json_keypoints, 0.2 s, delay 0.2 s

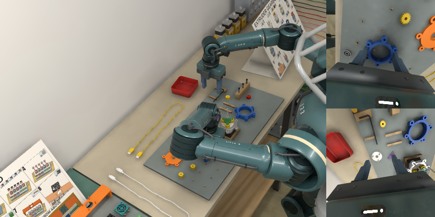R 565 -72 122, -1 1 -100, -100 -7 1, 60. L 415 150 31, 0 0 -100, 96 27 0, 66. Base. Camera -209 940 1193, 54 -50 -68, -74 -66 -10
{"right": {"points": [565.9, -72.6, 242.4, 605.2, -68.9, 122.2, 525.0, -74.9, 122.7]}, "left": {"points": [414.7, 149.8, 151.2, 456.3, 160.9, 31.2, 373.7, 138.2, 31.1]}, "base": [0.0, 0.0, 0.000]}

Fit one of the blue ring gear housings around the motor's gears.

{"right": {"points": [568.2, -69.8, 240.9, 607.4, -65.7, 120.6, 527.3, -72.4, 121.2]}, "left": {"points": [414.6, 149.8, 158.7, 451.0, 159.4, 38.7, 378.7, 139.5, 38.6]}}
